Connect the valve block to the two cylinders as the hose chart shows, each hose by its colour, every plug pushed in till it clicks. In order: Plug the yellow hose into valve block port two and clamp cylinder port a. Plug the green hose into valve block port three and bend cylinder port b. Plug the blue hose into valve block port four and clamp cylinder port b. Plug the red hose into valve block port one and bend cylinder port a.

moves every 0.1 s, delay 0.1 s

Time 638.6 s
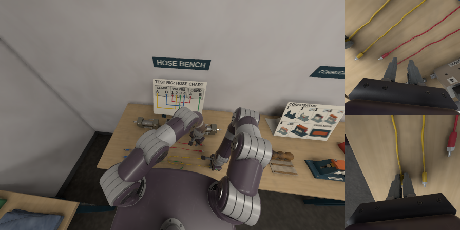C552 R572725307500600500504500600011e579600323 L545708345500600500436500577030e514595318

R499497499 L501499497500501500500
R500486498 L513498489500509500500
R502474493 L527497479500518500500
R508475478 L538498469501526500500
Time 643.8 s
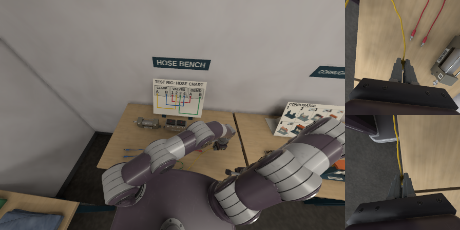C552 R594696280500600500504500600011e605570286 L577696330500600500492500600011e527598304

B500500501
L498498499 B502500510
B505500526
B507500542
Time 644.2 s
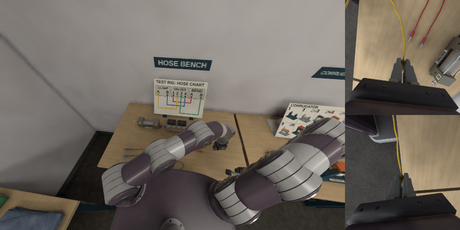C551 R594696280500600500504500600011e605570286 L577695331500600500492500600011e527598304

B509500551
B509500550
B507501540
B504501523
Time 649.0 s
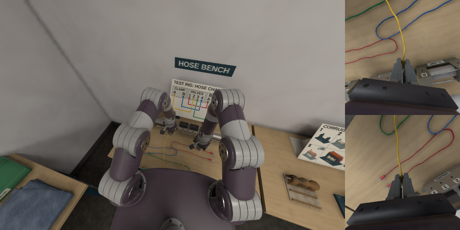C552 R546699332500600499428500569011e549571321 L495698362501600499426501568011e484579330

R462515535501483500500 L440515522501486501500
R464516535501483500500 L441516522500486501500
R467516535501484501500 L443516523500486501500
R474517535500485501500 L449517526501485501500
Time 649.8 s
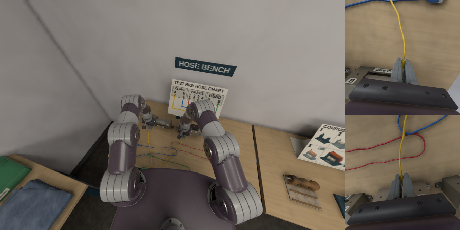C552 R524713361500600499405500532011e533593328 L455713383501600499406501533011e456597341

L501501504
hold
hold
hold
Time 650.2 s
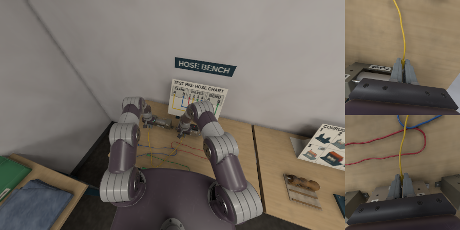C552 R524714363500600500405500530011e533595329 L455714386500600500405500530011e456601342

hold
L502499500
R502500499 L503499500
hold
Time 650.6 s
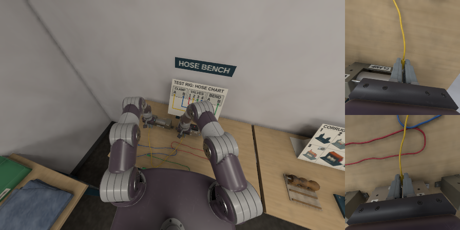C552 R524714363500600500405500530011e533595329 L455714386500600500405500530011e456601342

hold
hold
hold
hold
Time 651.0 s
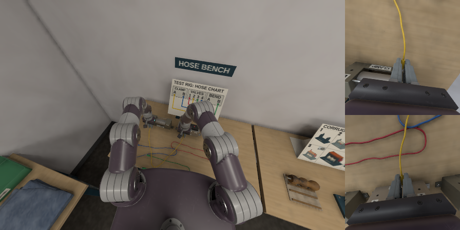C552 R524714363500600500405500530011e533595329 L455714386500600500405500530011e456602342

hold
hold
hold
hold
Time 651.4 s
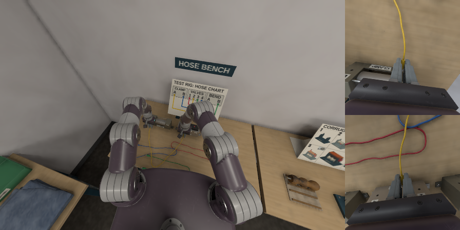C552 R524714363500600500405500530011e533595329 L455714386500600500405500530011e456602342

hold
hold
hold
hold
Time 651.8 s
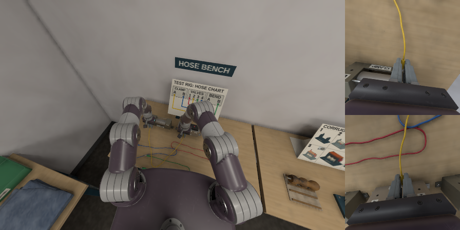C552 R524714363500600500405500530011e533595329 L455714386500600500405500530011e456602342

hold
hold
hold
R503502502498499501500 L500500503
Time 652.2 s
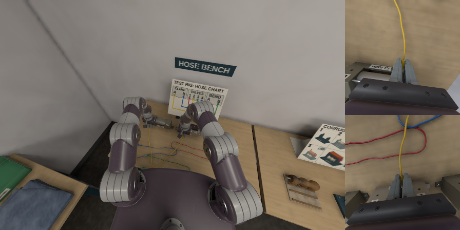C552 R524714363500600500405500530011e533595329 L455714386500600500405500530011e456602342

R505504505497499501500 L500500507500499501500
R505503507 L501500508
R504501507 L502499507500500500500
R503499506 L502499506
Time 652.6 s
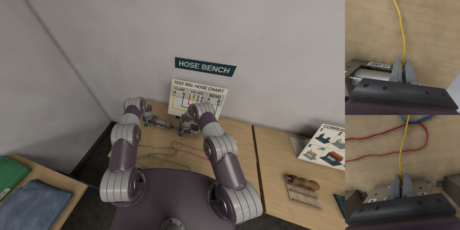C552 R526716365500600497404500530011e535598330 L455714389500600499404500530011e456604343

R503498507 L503498507
R504498510 L504498510
R505498512 L504498512
R505498512 L504498512
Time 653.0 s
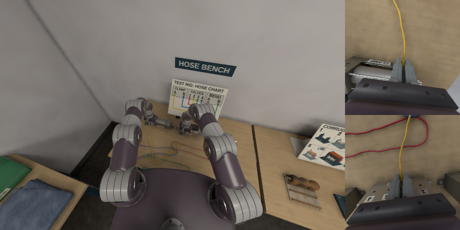C552 R527716368499600496404501529011e536601332 L456714392500600498405501530011e457607344

R505498513 L504499513
L504499511
L503499509
R502498505 L502499505
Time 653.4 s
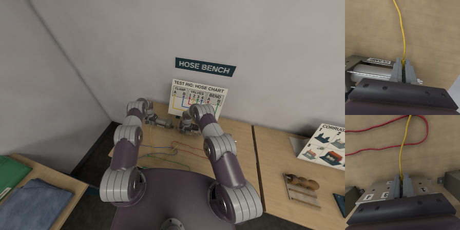C551 R528716371499600495404501529011e537603334 L457714395500600497405501530011e458610346

R501498501 L500499501
R500498499502500500500 L500498499
R500498497 L500498497
hold
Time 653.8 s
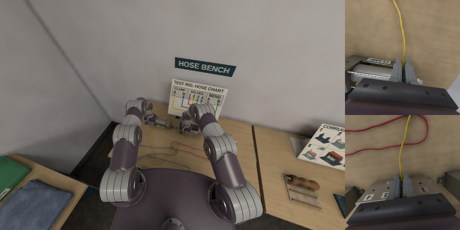C552 R527716369499600497404500529011e536601332 L456714393500600499405500530011e457608344

hold
L500498498
hold
hold
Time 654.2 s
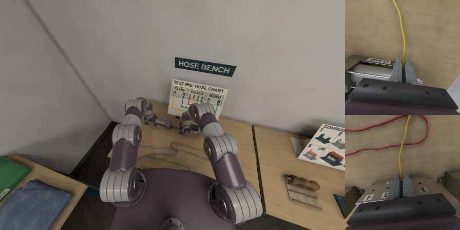C552 R527716369499600497404500529011e536600331 L456714392500600499405500530011e457607343

hold
hold
hold
hold
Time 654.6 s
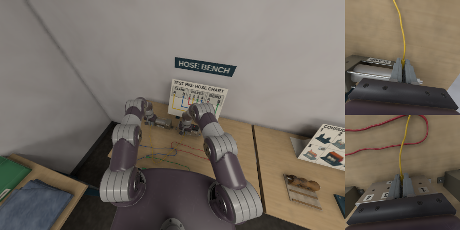C552 R527716368499600497404500529011e536600330 L456714392500600499405500530011e457607343

R500498497
hold
hold
hold
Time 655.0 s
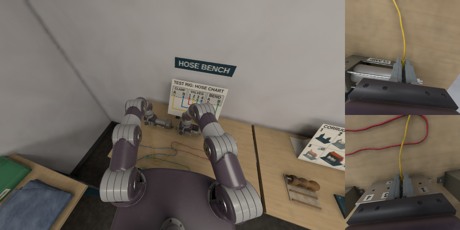C552 R527716368499600498404500529011e536600330 L456714392500600499405500530011e457607343

hold
hold
hold
hold
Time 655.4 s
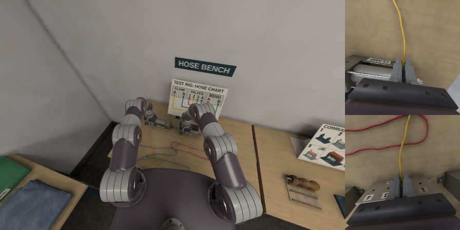C552 R527716368499600498404500529011e536600330 L456714392500600499405500530011e457607343

hold
hold
hold
hold
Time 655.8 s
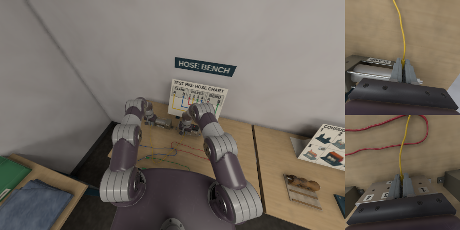C552 R527716368499600498404500529011e536600330 L456714392500600499405500530011e457607343

hold
hold
R500499498 L500498498
hold
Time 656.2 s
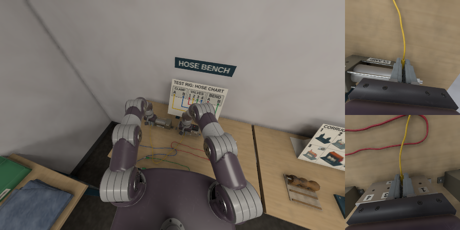C552 R527716368499600498404500529011e536600330 L456714392500600499405500530011e457607343

hold
hold
R500499499
hold
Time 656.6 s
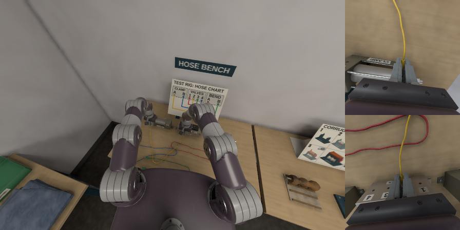C552 R527716369499600498404500529011e536600331 L456715392500600499405500530011e457607343

hold
hold
hold
R500499499500500500519 L500499498500500500519
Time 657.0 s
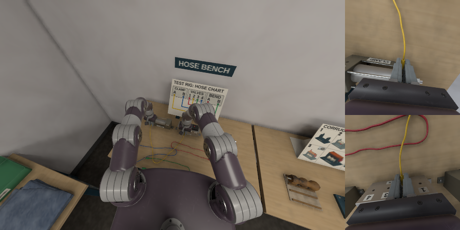C552 R527716369499600497404500529011e536601331 L456714393500600500405500530011e457607343

hold
hold
hold
hold
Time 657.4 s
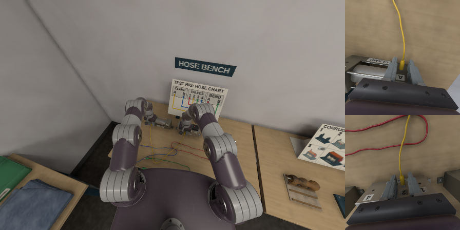C552 R527716369499600497404500529030e536601331 L456715393500600499405500530030e457607344

hold
R500492496501500500500 L500492497
R499481491 L498480492
R496475483502500500500 L495475482
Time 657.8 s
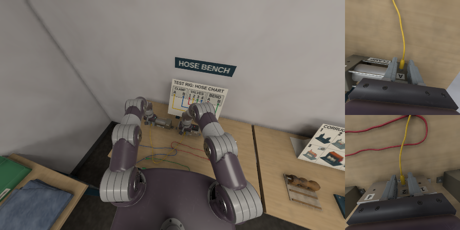C552 R527715369499600498404500529030e536599331 L456714392500600500405500530030e457606343

R492478472 L492479471501500500500
R490485468501500499500 L491487468
R492493473 L492494472
R495498482 L495499482
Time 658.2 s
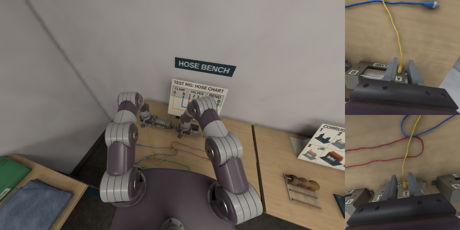C552 R523706358500600501404500529030e533587327 L453705382500600501405500530030e455592340

L499500492
hold
R501499499
hold
